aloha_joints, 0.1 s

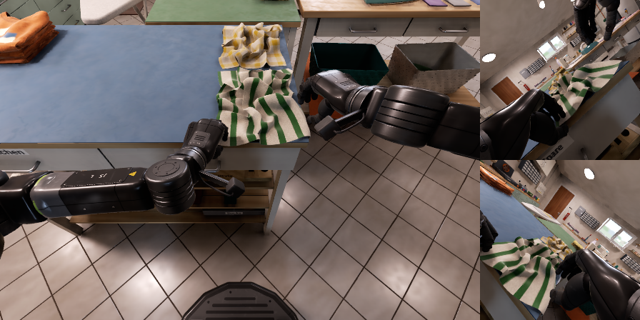R joints 90 61 -86 129 32 -55 67, 509 -153 956, 40 14 -91, 85 31 42, 30, tips 15 24 124, 21 69 125, 4 70 125, -13 70 122, -27 72 109. L joints 64 39 -84 128 -5 -75 80, 484 47 866, 51 -14 -85, -82 22 -53, 13, tips 15 -33 124, 21 -61 126, 4 -62 126, -12 -60 122, -28 -62 109. Torso joints 229. Base. Head 0 49. Camera 119 -1 1306, 58 0 -81, 0 -100 0
[1.125, 0.677, -1.471, 2.236, -0.090, -1.303, 1.399, 0.14, 0.015, -0.033, 0.124, 0.021, -0.061, 0.126, 0.004, -0.062, 0.126, -0.012, -0.060, 0.122, -0.028, -0.062, 0.109, 1.564, 1.061, -1.504, 2.256, 0.560, -0.956, 1.166, 0.31, 0.015, 0.024, 0.124, 0.021, 0.069, 0.125, 0.004, 0.070, 0.125, -0.013, 0.070, 0.122, -0.027, 0.072, 0.109, 0.229, 0.000, 0.000, 0.000, -0.001, 0.850]

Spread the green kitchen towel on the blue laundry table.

[1.125, 0.679, -1.470, 2.246, -0.087, -1.312, 1.396, 0.08, 0.015, -0.036, 0.124, 0.021, -0.058, 0.125, 0.004, -0.061, 0.125, -0.012, -0.057, 0.122, -0.028, -0.059, 0.109, 1.564, 1.061, -1.504, 2.256, 0.560, -0.956, 1.166, 0.31, 0.015, 0.025, 0.124, 0.021, 0.070, 0.125, 0.004, 0.070, 0.125, -0.013, 0.070, 0.122, -0.027, 0.072, 0.109, 0.229, 0.000, 0.000, 0.000, -0.002, 0.850]
